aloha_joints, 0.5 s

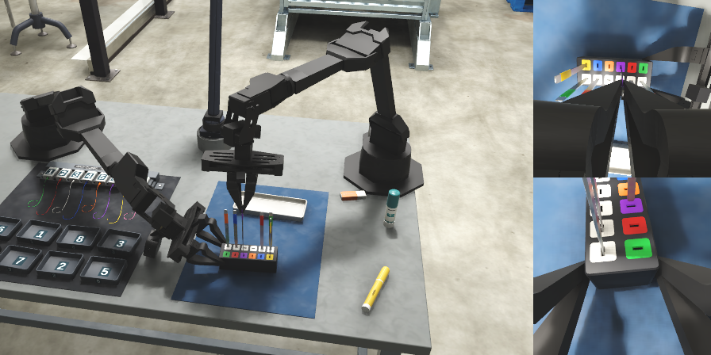R joints 48 64 35 43 48 116, 453 127 21, 0 76 -65, 100 2 2, 46. L joints 39 22 71 -6 79 -136, 457 176 164, 17 0 -99, 8 -100 1, 1. Camera 1221 347 801, -80 -13 -59, -16 99 0
[0.682, 0.385, 1.240, -0.110, 1.387, -2.371, 0.01, 0.843, 1.123, 0.612, 0.750, 0.845, 2.030, 0.69]

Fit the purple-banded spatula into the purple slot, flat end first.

[0.682, 0.385, 1.248, -0.109, 1.380, -2.371, 0.00, 0.843, 1.123, 0.611, 0.750, 0.845, 2.030, 0.66]
